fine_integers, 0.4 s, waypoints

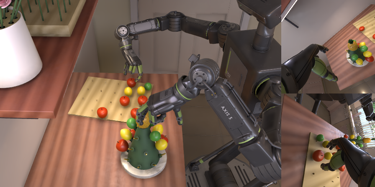R 484 -308 82, 27 22 -94, -64 77 0, 64, tips 15 7 125, 24 86 126, 6 87 126, -10 40 66, -22 39 60. L 471 279 362, 0 0 -100, -96 26 0, 96, tips 15 11 123, 24 -105 124, 6 -105 125, -10 -40 66, -21 -39 60. Base. Camera 623 878 1015, -11 -74 -66, -99 17 -2
48431,-30826,8220,-9564,26316,1695,6404,1541,723,12461,2413,8595,12572,584,8660,12562,-979,4004,6569,-2160,3901,5971,47107,27901,36208,19048,-24960,-74,9600,1500,1126,12300,2394,-10537,12436,590,-10536,12528,-1016,-4006,6641,-2142,-3878,5965,0,0,0

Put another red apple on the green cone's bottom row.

48503,-31352,7333,-9612,26404,1597,6418,1547,733,12463,2435,8691,12550,579,8732,12542,-984,3993,6536,-2140,3903,5977,47098,27909,36239,19044,-24963,-71,9600,1501,1196,12309,2356,-10553,12429,592,-10516,12531,-1022,-4019,6628,-2098,-3878,5992,-2,9,0
